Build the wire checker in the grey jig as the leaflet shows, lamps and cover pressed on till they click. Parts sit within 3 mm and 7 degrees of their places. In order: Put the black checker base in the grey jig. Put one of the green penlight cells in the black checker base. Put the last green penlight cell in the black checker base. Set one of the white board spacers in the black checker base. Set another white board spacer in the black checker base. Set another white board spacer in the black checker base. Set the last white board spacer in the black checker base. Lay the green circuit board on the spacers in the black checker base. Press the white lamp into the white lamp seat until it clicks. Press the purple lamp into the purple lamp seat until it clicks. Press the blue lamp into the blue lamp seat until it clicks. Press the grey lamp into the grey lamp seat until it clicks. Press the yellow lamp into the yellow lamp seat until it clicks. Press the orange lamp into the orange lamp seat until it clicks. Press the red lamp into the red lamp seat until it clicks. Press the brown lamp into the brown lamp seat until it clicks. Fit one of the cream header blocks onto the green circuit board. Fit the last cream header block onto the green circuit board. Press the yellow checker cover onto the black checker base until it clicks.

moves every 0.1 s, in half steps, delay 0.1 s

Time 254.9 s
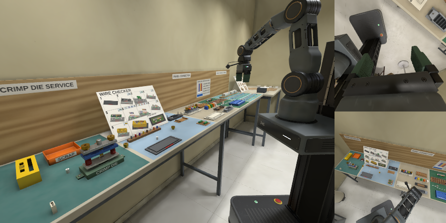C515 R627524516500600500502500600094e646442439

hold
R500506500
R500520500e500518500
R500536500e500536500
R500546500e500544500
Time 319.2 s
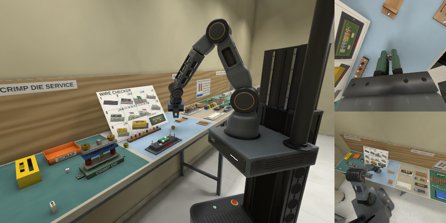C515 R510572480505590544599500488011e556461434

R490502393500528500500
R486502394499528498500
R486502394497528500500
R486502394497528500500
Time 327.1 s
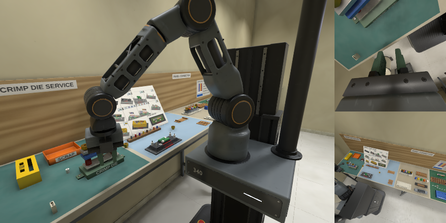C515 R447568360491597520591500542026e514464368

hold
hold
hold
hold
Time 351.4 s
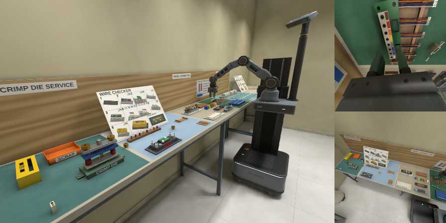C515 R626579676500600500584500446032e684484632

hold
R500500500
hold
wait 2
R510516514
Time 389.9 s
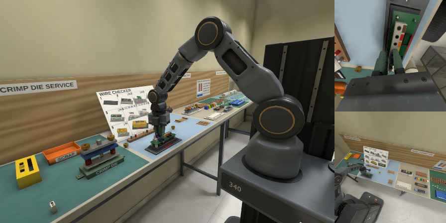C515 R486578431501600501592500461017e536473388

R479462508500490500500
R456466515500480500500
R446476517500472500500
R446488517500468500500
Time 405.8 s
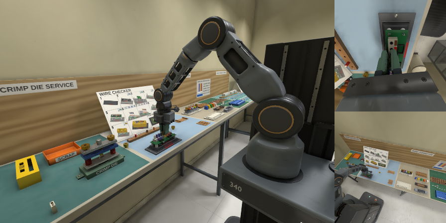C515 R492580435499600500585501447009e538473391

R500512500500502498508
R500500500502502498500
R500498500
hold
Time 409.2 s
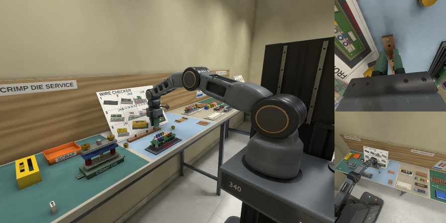C515 R477587477500600500573500432017e527510414

R500518502
R500504500
hold
R500500500500500500483
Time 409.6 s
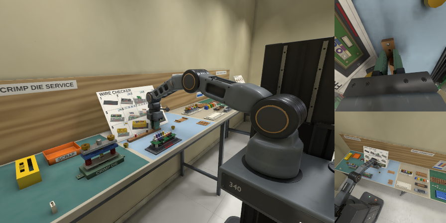C515 R477589478500600500573500432017e527511415

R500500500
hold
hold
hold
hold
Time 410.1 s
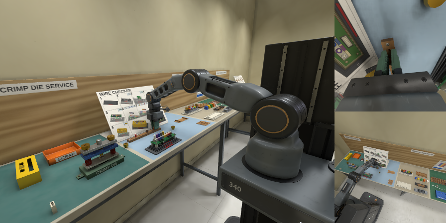C515 R477589477500600500573500432008e527511415

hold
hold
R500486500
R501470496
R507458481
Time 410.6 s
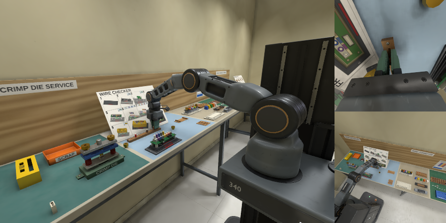C515 R477586477500600500573500432008e527509414

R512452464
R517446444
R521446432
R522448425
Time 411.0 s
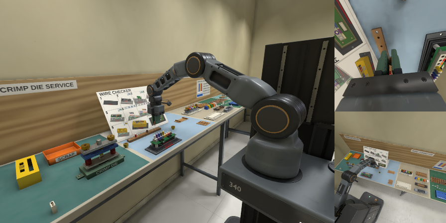C515 R480575466500600500573500432009e531491406

R524452423
R526454423
R526456423
R523458427
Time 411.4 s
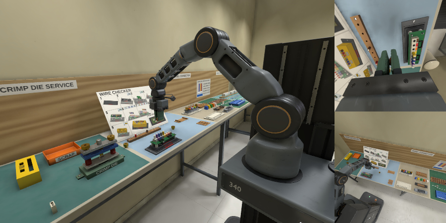C515 R486564449500600500573500432008e538475394

R520464434
R513484455
R506502475
R502510489
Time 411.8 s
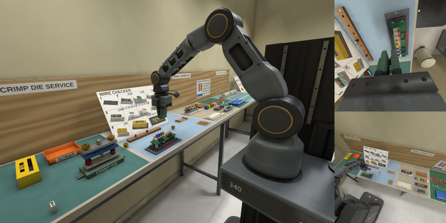C515 R489560439500600500573500432008e543469387

R502508498
hold
hold
hold
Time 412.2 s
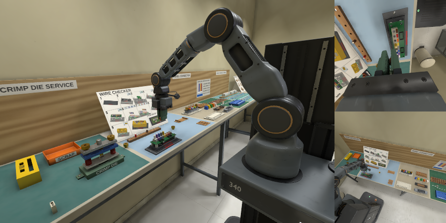C515 R489561438500600500573500432008e543469387

R500502500
hold
hold
hold
R510520498
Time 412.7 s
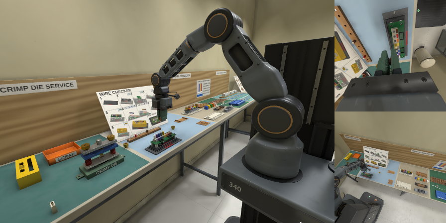C515 R489562438500600500573500432008e542469387

R520540497
R524546498502500500500
R520544497
R512540498
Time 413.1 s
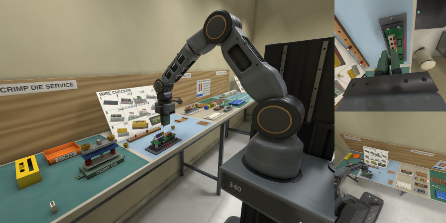C515 R494570438500600500573500432008e542470388

R504534499
R500532500
R498530500
R500526500
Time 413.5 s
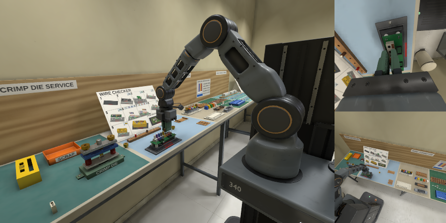C515 R494578438501600501573500432008e540473391

R500520500
R500524500
R500530500
R500530500
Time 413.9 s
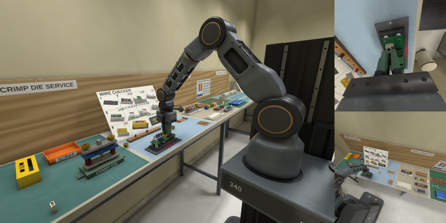C515 R494580438499600500573501432009e539473392

R500524500500500498510
R500510500502500498508
R500500500
R500498500
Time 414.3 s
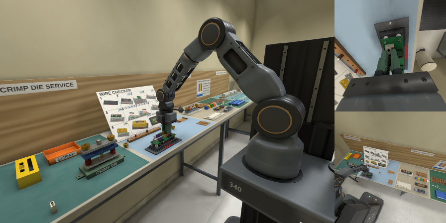C515 R494580438500600500574500432010e539473392

R500498500
R500498500500500500500
R500498500
hold
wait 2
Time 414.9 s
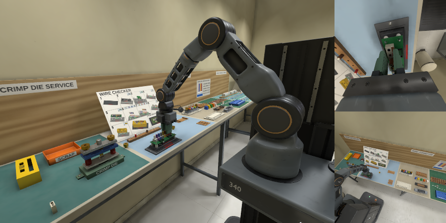C515 R494580438500600500573500432017e539473392

hold
R500482500
R496466501
R477460506
R451466512
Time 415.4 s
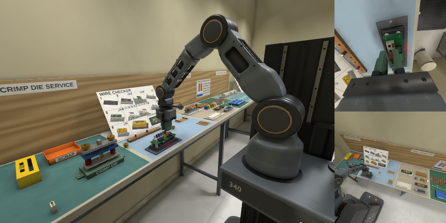C515 R492574438500600501573500432017e540472390

R428476518
R414486522
R409494523
R407500523
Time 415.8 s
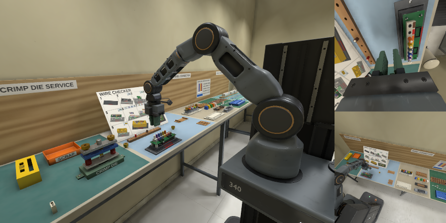C515 R477570442501600500573500432017e534477392

R407502523
R409504523
R420512519
R438522516
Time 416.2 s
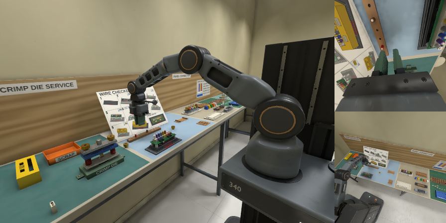C515 R455572448501600500573499432017e519496398

R463528510
R487528504
R498518500
R500508500
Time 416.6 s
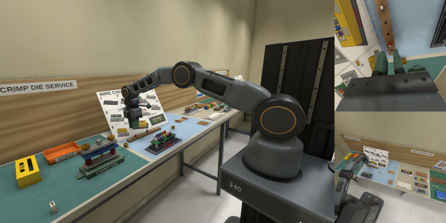C515 R450577449501600500574500432017e516505399

R500504500
hold
R500502500
hold
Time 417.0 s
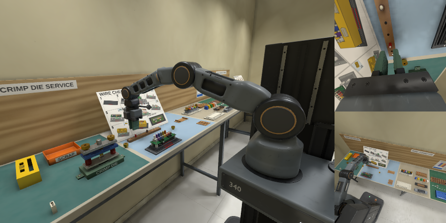C515 R450578449500600500574500432017e516505399

hold
hold
R508516509
R517532517
R515538516
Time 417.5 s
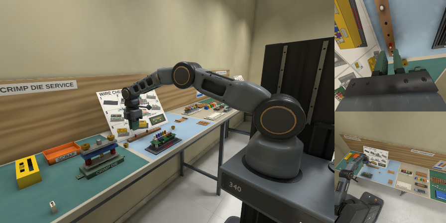C515 R451580450500600501574500432017e516506401

R508534509
R503532504
R502528502
R500516500
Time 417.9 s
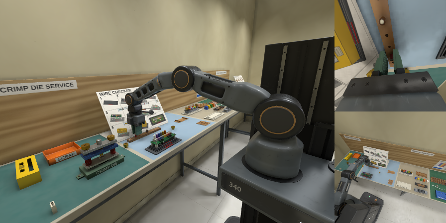C515 R453588452500600500574500432017e516509402

hold
hold
R500500500498500500483
hold
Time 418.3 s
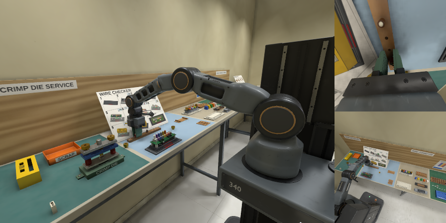C515 R453589452500600500574500432017e515510402

R500500500500500500500
hold
hold
hold
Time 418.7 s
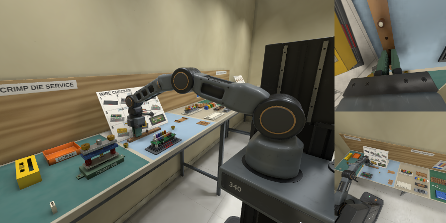C515 R453589452500600500574500432008e515510402

hold
hold
R500484500
R504468499
R523454492
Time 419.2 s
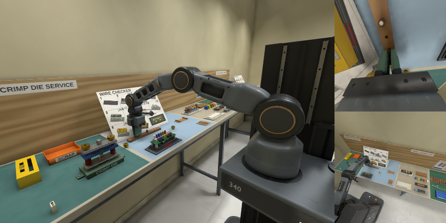C515 R453586452500600500574500432008e516507402

R544446483
R565438473
R578438469
R584440468
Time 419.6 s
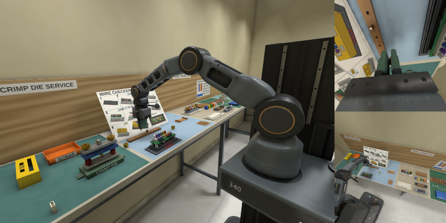C515 R466573447500600500574501432008e526487397

R586444466
R584448466
R576454469
R555474479500502498500
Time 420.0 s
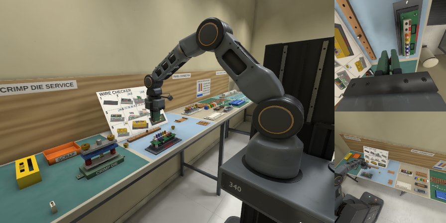C515 R484561440500600500574501432008e540471388

R533498489
R513508496
R504506499
R500504500
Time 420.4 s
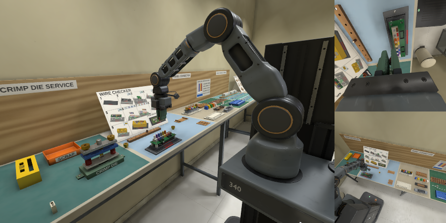C515 R489561438500600500573500432008e542469387

hold
hold
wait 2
R525514506
R547528513
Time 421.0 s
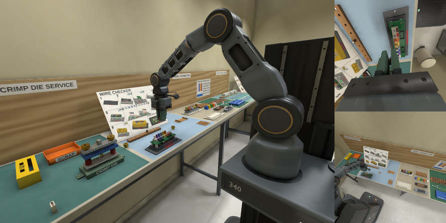C515 R489562438500600500573500432008e543469387

R541542514
R523550506
R511548502
R502538502
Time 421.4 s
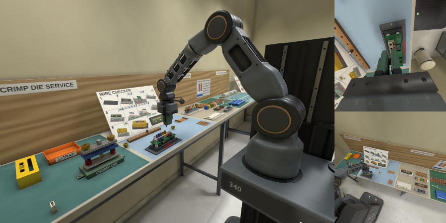C515 R497572440500600500573500432008e543471391

R500534500
R498530500
R500524500
R500520500
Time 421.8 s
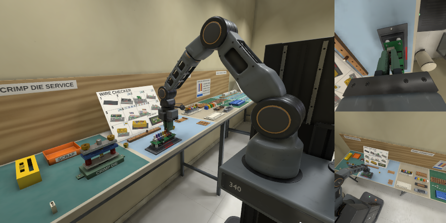C515 R497579441501600500573500432008e540473393

R500522500
R500528500
R500528500
R500524500502500498510
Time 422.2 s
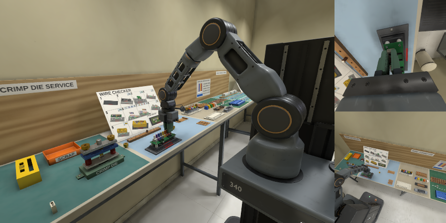C515 R497580441499600500573500432009e540474394

R500512500502500498508
R500500500
R500498500
hold
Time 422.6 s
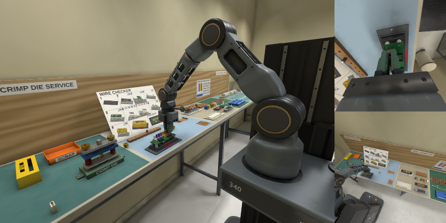C515 R497580441500600500573500432010e540473393

hold
hold
hold
hold
R500482500
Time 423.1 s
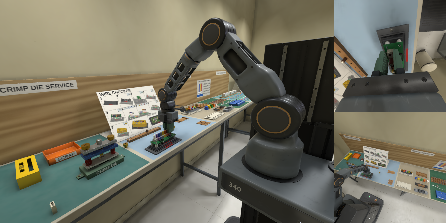C515 R497580441500600500573500432016e540473393

R496464503
R476460516
R453464534
R433476549
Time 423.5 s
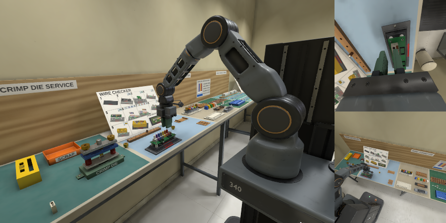C515 R491572444500600500573500432016e540473393

R422488557
R417496562
R417502562
R424512555
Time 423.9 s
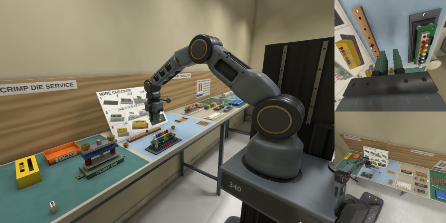C515 R474570458501600500573500432016e529488401

R435522547
R460528529
R486530510
R496522503500500502500
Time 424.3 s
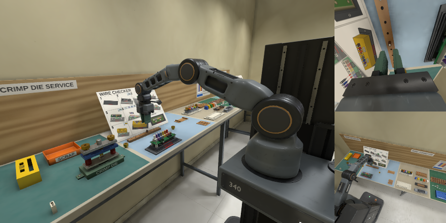C515 R464576464501600500573500432016e523503407

R500512502
R500504502
R500500500
hold
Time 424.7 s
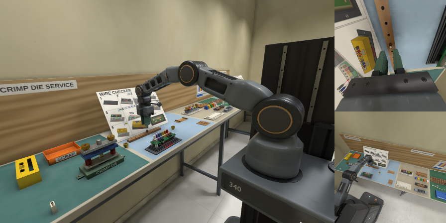C515 R464577464500600500573500432016e522504407

hold
hold
R509518507
R517534516
R514538514
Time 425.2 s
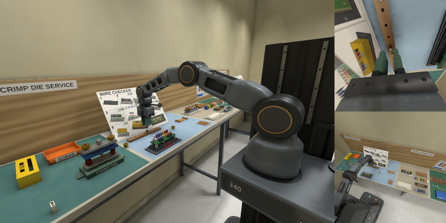C515 R466581466500600500573500432016e523505408

R507534507
R503532504
R500528502
R500518500
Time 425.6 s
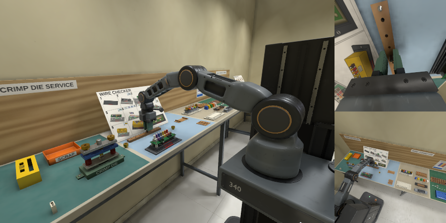C515 R467588467500600500573500432016e522509410

hold
R500500500
R500500500500500500483
hold
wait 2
